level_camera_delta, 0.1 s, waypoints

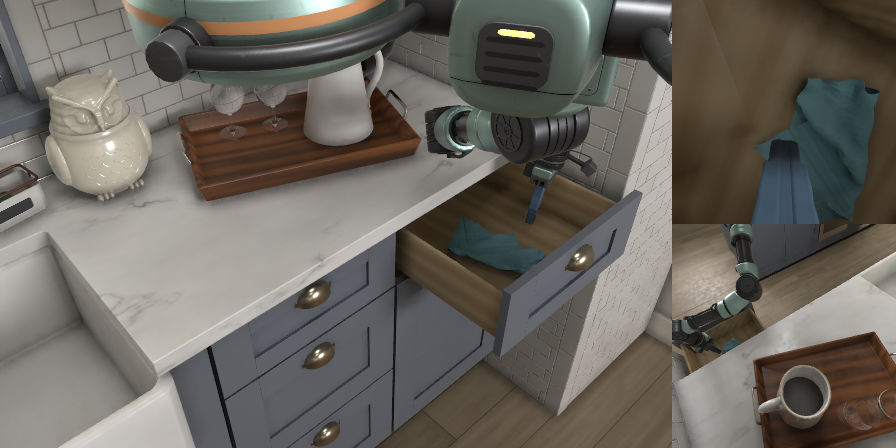R 394 894 1108, -14 98 -10, -52 -16 -84, 0. Camera 1695, -3 63 78, 100 4 0

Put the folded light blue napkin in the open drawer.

R491502509512523499500
